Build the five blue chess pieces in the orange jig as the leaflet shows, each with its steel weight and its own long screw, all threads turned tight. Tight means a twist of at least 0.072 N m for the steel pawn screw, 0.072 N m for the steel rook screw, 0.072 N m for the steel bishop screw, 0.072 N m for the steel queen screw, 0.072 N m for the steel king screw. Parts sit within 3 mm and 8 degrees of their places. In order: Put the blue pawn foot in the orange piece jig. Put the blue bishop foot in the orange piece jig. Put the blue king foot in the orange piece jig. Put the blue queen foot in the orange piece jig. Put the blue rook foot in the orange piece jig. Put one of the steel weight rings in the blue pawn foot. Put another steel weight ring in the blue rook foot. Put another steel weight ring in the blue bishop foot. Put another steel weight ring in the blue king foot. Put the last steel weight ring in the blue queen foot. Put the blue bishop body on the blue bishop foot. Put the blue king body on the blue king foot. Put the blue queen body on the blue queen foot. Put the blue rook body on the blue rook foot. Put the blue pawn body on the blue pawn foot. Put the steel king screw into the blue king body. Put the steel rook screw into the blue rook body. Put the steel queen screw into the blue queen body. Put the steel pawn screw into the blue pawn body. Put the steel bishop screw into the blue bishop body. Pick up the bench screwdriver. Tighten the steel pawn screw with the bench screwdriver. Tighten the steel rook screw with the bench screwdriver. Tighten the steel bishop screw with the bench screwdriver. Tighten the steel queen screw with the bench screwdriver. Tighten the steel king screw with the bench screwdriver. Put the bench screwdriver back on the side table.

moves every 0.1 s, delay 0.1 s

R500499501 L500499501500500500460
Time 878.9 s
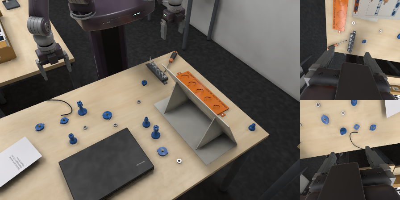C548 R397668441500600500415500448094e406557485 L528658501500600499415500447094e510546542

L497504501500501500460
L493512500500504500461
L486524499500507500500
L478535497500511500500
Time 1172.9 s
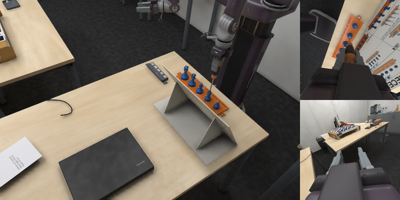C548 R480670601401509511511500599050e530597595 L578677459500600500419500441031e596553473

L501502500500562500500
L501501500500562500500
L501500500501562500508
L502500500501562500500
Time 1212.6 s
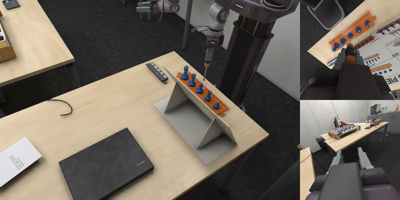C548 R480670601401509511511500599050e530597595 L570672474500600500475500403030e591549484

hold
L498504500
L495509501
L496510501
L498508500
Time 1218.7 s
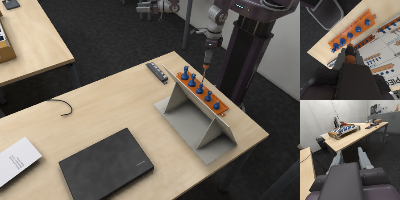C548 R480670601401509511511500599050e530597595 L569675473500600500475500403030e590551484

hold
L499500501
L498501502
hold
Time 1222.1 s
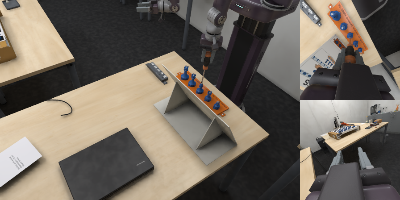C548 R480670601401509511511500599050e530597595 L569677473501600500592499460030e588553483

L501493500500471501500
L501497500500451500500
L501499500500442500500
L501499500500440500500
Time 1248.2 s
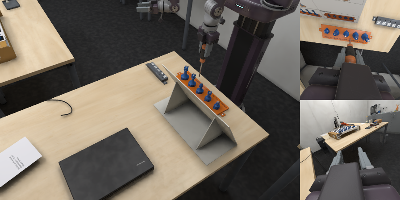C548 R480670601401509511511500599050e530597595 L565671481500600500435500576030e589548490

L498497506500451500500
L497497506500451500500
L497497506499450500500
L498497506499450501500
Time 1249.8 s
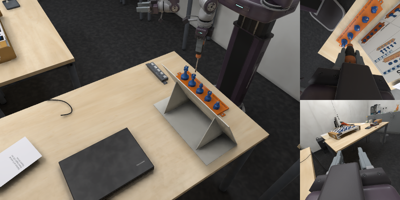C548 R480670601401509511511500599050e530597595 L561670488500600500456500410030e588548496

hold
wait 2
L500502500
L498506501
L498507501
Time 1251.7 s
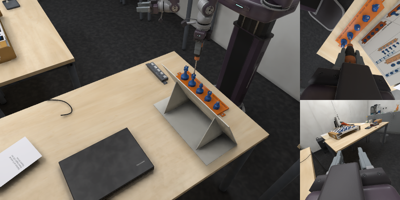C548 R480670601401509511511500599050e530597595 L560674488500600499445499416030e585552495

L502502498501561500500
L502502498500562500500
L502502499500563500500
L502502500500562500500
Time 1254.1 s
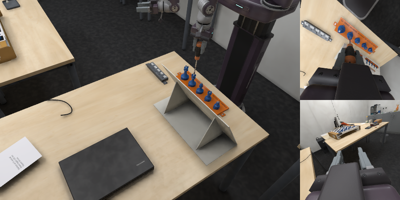C548 R480670601401509511511500599050e530597595 L560673488500600500590500457030e586550495

L501499500499442500500
L501499499499440500500
L501499500500439500500
L502499500500440500500
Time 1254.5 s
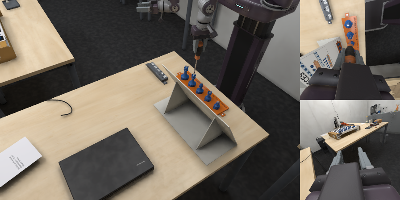C548 R480670601401509511511500599050e530597595 L560672488500600500591500541030e586550495

L502499500500440500500
L501499500500440500500
L501499499500439500500
L501499499499440500500
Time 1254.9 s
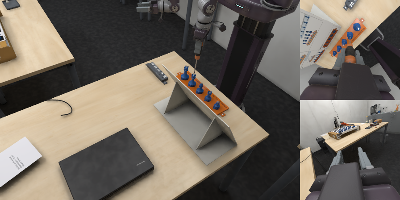C548 R480670601401509511511500599050e530597595 L560672488500600500527500596030e586550495

L502500500499440500500
L502500500500439500500
L501499500500439501500
L501499500500439500500
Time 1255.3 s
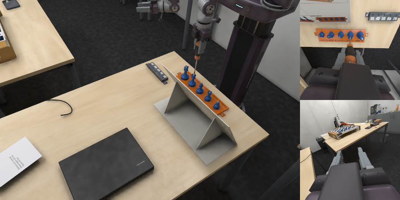C548 R480670601401509511511500599050e530597595 L560673488500600500443500582030e586550495

L501499500500439500500
L501499499500440500500
L502499499499439501500
L502499500499439500500
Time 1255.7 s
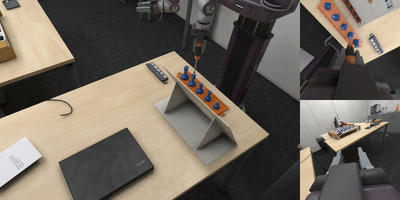C548 R480670601401509511511500599050e530597595 L560673488500600500400500509030e586550495

L501499500499440500500
L501499500500440500500
L502499500500439501500
L501499500499443501500
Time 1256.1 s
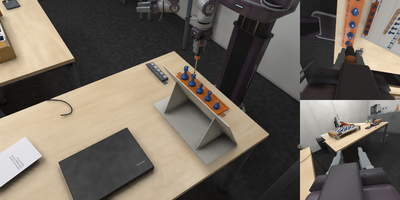C548 R480670601401509511511500599050e530597595 L560673488500600500430500429030e586550495

L501499500499464500500
L501499500500486500500
hold
L502499499
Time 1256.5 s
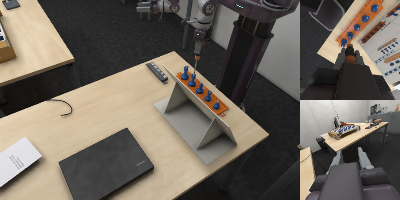C548 R480670601401509511511500599050e530597595 L560673488500600500456500410030e586550495

hold
L502503500
L501507500500504500500
L501506500500525500500
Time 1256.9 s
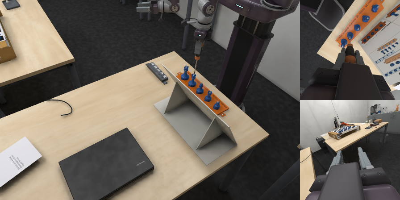C548 R480670601401509511511500599050e530597595 L560674488500600500454500411030e586552495

L501502499500548500500
L502501499500560500500
L502501499501561500500
L502501499501562500500
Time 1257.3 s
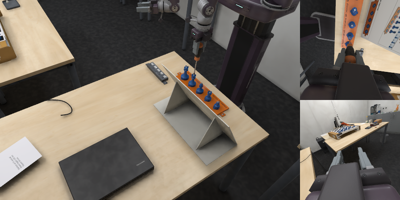C548 R480670601401509511511500599050e530597595 L560674488500600500405500468030e585552495

L502501499500563500500
L502501499500562500500
L502501500500562500500
L502501499500562499500
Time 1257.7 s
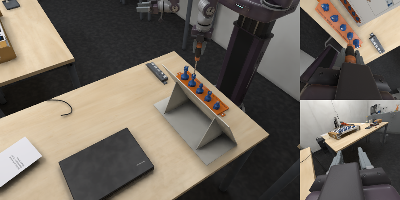C548 R480670601401509511511500599050e530597595 L560675488499600500416499554030e586552495

L502501499500562499500
L502501499500562500500
L501501500500563500500
L501501500500562500500
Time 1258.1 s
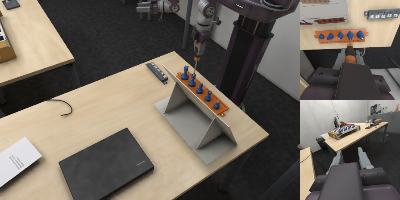C548 R480670601401509511511500599050e530597595 L560675488500600501490499599030e585552495

L502501499500562500500
L502501499500562500500
L502501499500562500500
L502501500500563500500
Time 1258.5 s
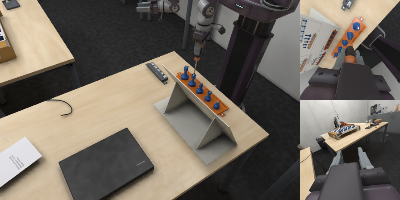C548 R480670601401509511511500599050e530597595 L560675488500600500572500570030e585552495

L502501500500562500500
L502501500500562500500
L502501499500562500500
L502501499500562500500
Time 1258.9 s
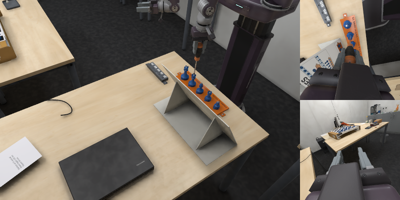C548 R480670601401509511511500599050e530597595 L560675488500600500599500487030e585552495

L502500499500556500500
L502496500
L501492500500501500500
L501493500500471500500
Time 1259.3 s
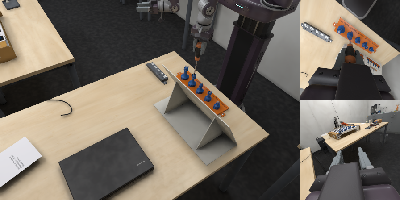C548 R480670601401509511511500599050e530597595 L560673488500600500583500445030e586551495

L502496500500450500500
L502498500500441500500
L501499499500440500500
L501500499500439500500
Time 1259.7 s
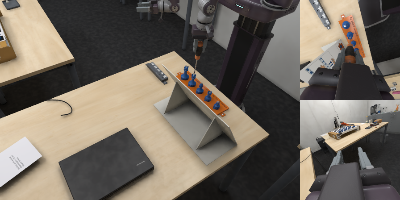C548 R480670601401509511511500599050e530597595 L560672488500600500598500519030e587550495

L501499500499439500500
L501499500499440500500
L501499500500440500500
L502499500500440500500
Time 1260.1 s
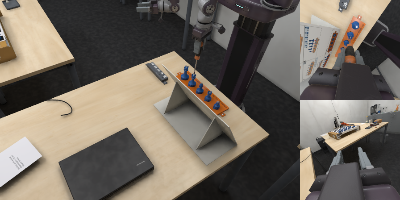C548 R480670601401509511511500599050e530597595 L560673488500600500548500588030e586550495

L502499500500439500500
L501499500500439500500
L501499499500439500500
L501499499500439500500
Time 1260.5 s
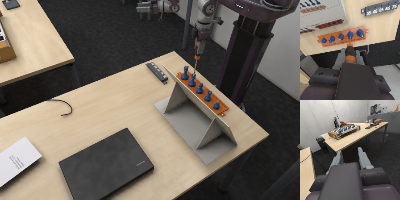C548 R480670601401509511511500599050e530597595 L560673488500600500462500593030e586550495

L502499500500440501500
L502499500499440501500
L501499500499440500500
L501499500500440500500
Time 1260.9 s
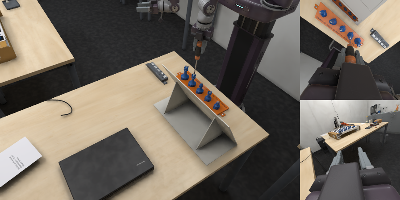C548 R480670601401509511511500599050e530597595 L560672488500600500405500530030e587550495

L501499500500440500500
L502499499500439501500
L502499499499440501500
L502499500499440500500
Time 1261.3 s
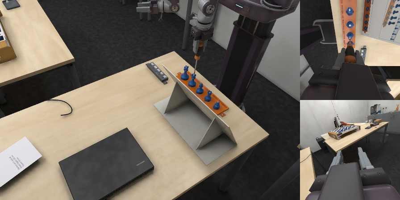C548 R480670601401509511511500599050e530597595 L560672488500600500416500446030e587550495

L501499500500443500500
L501500500500463500500
hold
hold
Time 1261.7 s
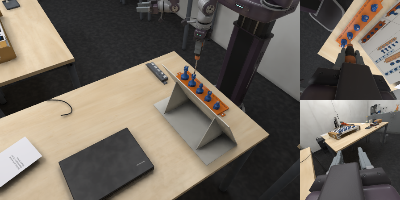C548 R480670601401509511511500599050e530597595 L560673488500600500456500410030e587551495

hold
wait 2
L502498499
hold
hold
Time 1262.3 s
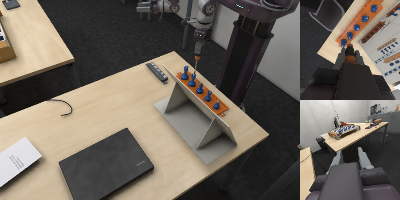C548 R480670601401509511511500599050e530597595 L560672488500600500455500410030e587550495

hold
L500501502
L499501503
L500500502
L501499501
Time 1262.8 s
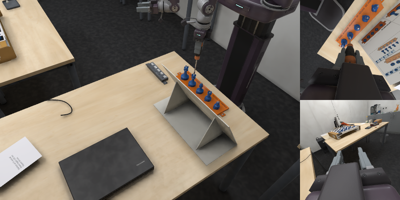C548 R480670601401509511511500599050e530597595 L559673488500600500455500411030e586551496

hold
hold
L501504499
L501507499500504500500
L502505499500524500500
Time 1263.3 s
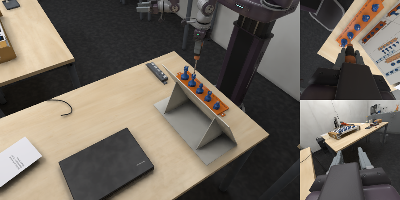C548 R480670601401509511511500599050e530597595 L559674489500600500455500411030e585552495

L502502499500547501500
L503502499501560500500
L502502498501562500500
L502502498500562500500
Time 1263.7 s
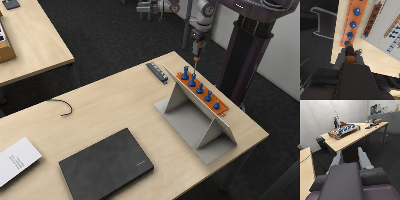C548 R480670601401509511511500599050e530597595 L560675488500600500409500458030e585552495

L502502499500562500500
L502502500500562500500
L502502499500563500500
L502502499500563500500
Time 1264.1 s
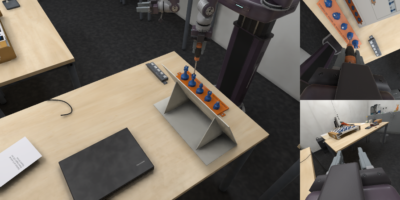C548 R480670601401509511511500599050e530597595 L560675488500600500411500545030e585552495

L502502499500562500500
L502502499500563500500
L502502500500562500500
L502502500500562500500
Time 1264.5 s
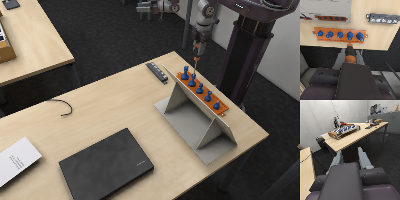C548 R480670601401509511511500599050e530597595 L560675488500600501479499598030e585552495

L502502500500563500500
L502502499500563500500
L502502499500562500500
L502502499500562500500
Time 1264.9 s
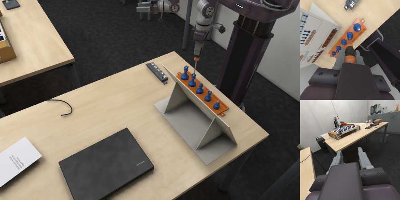C548 R480670601401509511511500599050e530597595 L560675488500600501563500577030e585552495

L502502500500563500500
L502502500500563500500
L502502500500562500500
L502502500501562500500
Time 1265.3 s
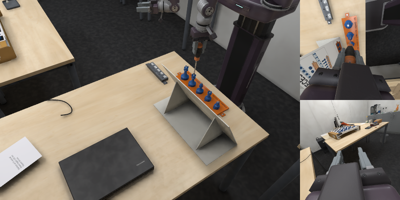C548 R480670601401509511511500599050e530597595 L560675488500600500600500499030e585552495

L502501499501558500500
L503497499
L502493500500501500500
L501493500499471500500
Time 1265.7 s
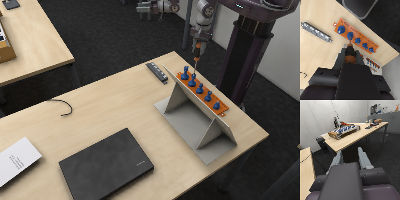C548 R480670601401509511511500599050e530597595 L560674488500600500582500442030e586551495

L502496500499450500500
L502498500500441500500
L501499500500440500500
L501499500500440500500
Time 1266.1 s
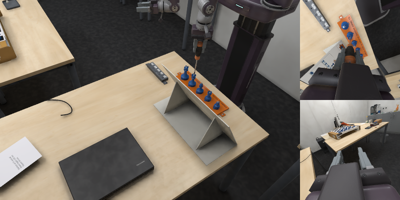C548 R480670601401509511511500599050e530597595 L560673488500600500600500509030e586551495

L501499500499440500500
L501499500499439500500
L501499500500440500500
L502499500500439500500
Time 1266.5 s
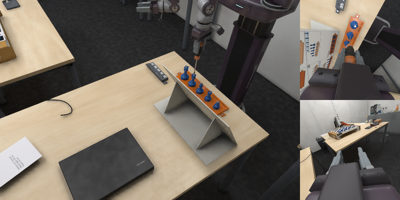C548 R480670601401509511511500599050e530597595 L560673488500600500557500582030e586551495

L502499499500439500500
L501499499500440500500
L501499500499440500500
L501499500499440500500
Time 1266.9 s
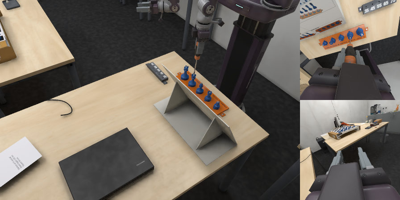C548 R480670601401509511511500599050e530597595 L560673488500600500473500596030e586551495

L501499500500440501500
L501499500500439501500
L502499500500439500500
L502499500499439500500
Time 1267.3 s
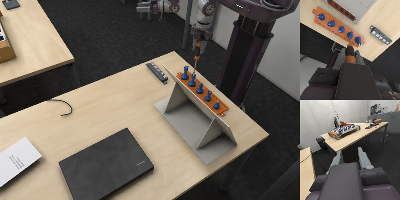C548 R480670601401509511511500599050e530597595 L560673488500600500409500541030e586551495

L501499500499439500500
L501499500500440501500
L501500500500439501500
L502500499499439500500
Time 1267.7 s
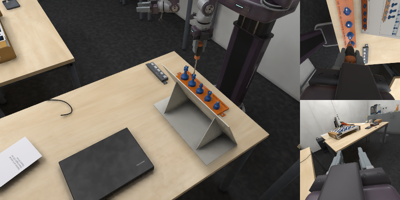C548 R480670601401509511511500599050e530597595 L560673488500600500410500456030e586551495

L502499500499444500500
L501499500500464500500
L501499500
L501499499500498500500
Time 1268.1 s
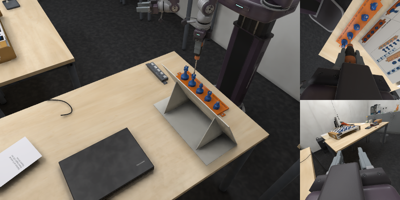C548 R480670601401509511511500599050e530597595 L560673488500600500456500410030e586551495

hold
hold
L501504501
L501508501500504500500
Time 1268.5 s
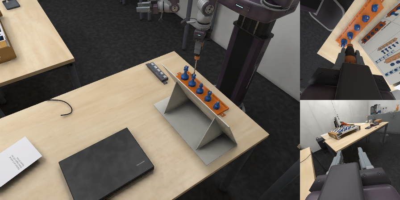C548 R480670601401509511511500599050e530597595 L559673488500600500456500410030e586552496

L502506500500525500500
L502502499500548501500
L502501498501559500500
L502501498501561500500
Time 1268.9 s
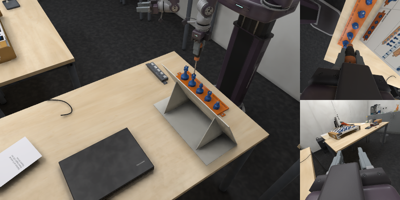C548 R480670601401509511511500599050e530597595 L560675488500600499420500439030e585553495

L502501499501562500500
L502501499500563500500
L502502499500562500500
L502502500500561500500
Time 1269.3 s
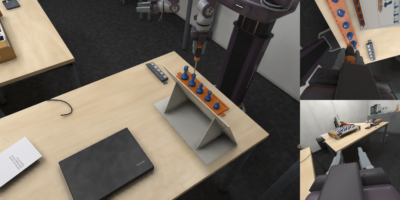C548 R480670601401509511511500599050e530597595 L560675488500600500403500524030e585553495

L502502499500562500500
L502502499500562500500
L502502499500563500500
L502502500500563500500
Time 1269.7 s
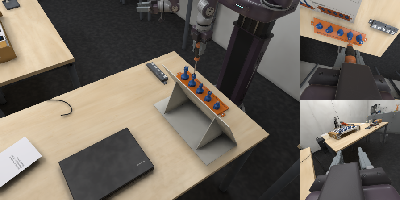C548 R480670601401509511511500599050e530597595 L560675488500600500457499590031e585553495

L502501500500563500500
L502501499500562500500
L502502499500563500500
L502502499500562500500
